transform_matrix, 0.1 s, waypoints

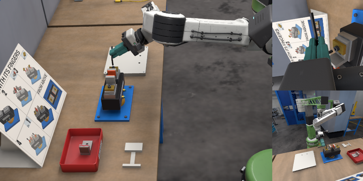R 778 -388 190, 80 -33 -50, -47 19 -86, 6. Base. Camera 1137 988 1117, -24 -75 -62, -93 36 -8
matrix: -0.381 -0.467 0.798 0.778 -0.924 0.186 -0.333 -0.388 0.007 -0.865 -0.502 0.190; gripper: 0.006
base: 0.000 0.000 0.000

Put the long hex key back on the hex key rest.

matrix: -0.299 -0.517 0.802 0.780 -0.954 0.157 -0.255 -0.376 0.005 -0.842 -0.540 0.211; gripper: 0.000
